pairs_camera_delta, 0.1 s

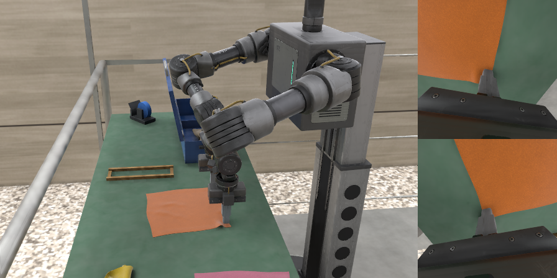R 18 169 1496, -1 91 40, -99 3 -10, 0. L 54 251 1316, -1 91 41, 99 -4 10, 0. Base. Camera 786, 0 -91 -41

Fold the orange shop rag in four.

R: position x=+25 y=-2 z=+10 rotation rx=+0.2 ry=+0.1 rz=-0.3 | L: position x=+24 y=-3 z=+10 rotation rx=+0.1 ry=+0.2 rz=-0.1 | base forward=+0 left=+0 turn_left=+0.0
